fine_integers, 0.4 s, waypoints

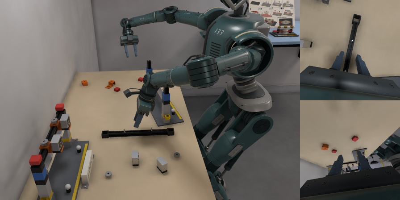R 497 -429 140, -13 64 -76, -98 -21 0, 44. L 482 199 73, 34 -1 -94, -1 -100 0, 38. Base. Camera 477 1141 734, -5 -86 -51, -100 6 -1
49727,-42879,14021,-20154,16291,7445,4373,48219,19852,7279,30874,-160,5439,3769,0,0,0

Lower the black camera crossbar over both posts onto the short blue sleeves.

49716,-42864,14107,-20155,16291,7443,4373,50168,19919,1990,30902,-187,5563,3769,1,3,0
